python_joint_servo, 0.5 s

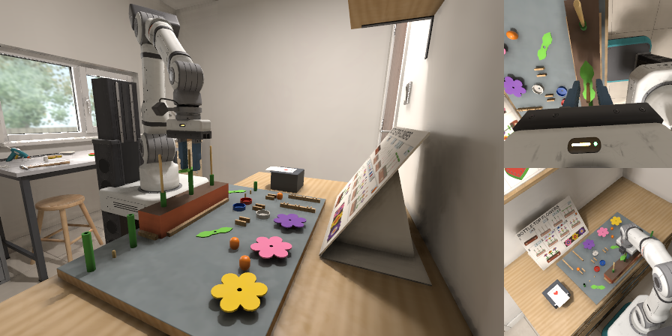R joints 31 -3 129 0 53 -120, 352 -174 155, 0 0 -100, -100 2 0, 30. Torso joints 397. Camera 748 -665 281, -39 90 -21, 91 40 2
arm.servo_j([0.538, -0.045, 2.255, 0.000, 0.929, -2.091])
arm.gripper.move(0.030)
torso.move(0.397)

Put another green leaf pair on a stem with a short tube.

arm.servo_j([0.536, -0.112, 2.125, 0.000, 1.125, -2.063])
